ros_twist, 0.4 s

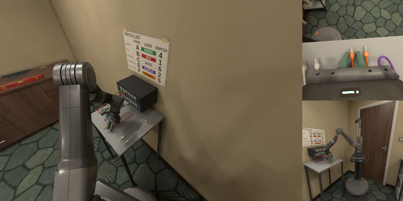R 320 -402 16, 18 47 -86, 93 -36 0, 24. Base. Head -67 42. Camera -137 -80 718, 28 -69 -67, -92 -38 0

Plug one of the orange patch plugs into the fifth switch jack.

twist: {linear: {x: 0.000, y: 0.000, z: 0.000}, angular: {x: 0.00, y: 0.00, z: 0.00}}
gripper: {position: 0.000}
cmd_vel: {linear: {x: 0.000, y: 0.000}, angular: {z: 0.000}}
head: {pan: 0.00, tilt: 0.00}
